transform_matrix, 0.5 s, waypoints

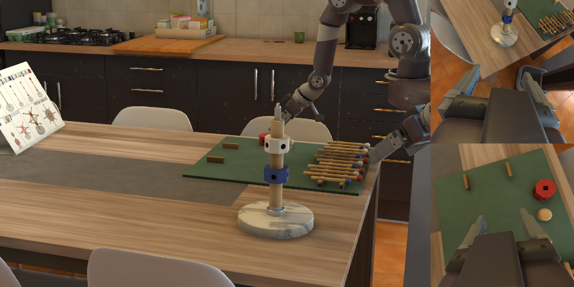R 260 -574 865, 38 -50 -78, -78 -62 2, 77. L 515 259 1042, 7 -74 -67, -100 -9 -1, 94. Base. Camera 1432 1230 1445, -44 -85 -29, -89 46 -1
right matrix: 0.496 -0.782 0.377 0.260 -0.598 -0.623 -0.505 -0.574 0.630 0.025 -0.776 0.865; gripper: 0.077
left matrix: 0.058 -0.996 0.075 0.515 -0.668 -0.094 -0.738 0.259 0.742 -0.007 -0.670 1.042; gripper: 0.094
base: 0.000 0.000 0.000

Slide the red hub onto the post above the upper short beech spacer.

right matrix: 0.391 -0.851 0.351 0.179 -0.630 -0.525 -0.572 -0.702 0.671 0.003 -0.742 0.827
left matrix: 0.058 -0.995 0.075 0.515 -0.669 -0.095 -0.737 0.258 0.741 -0.008 -0.671 1.042
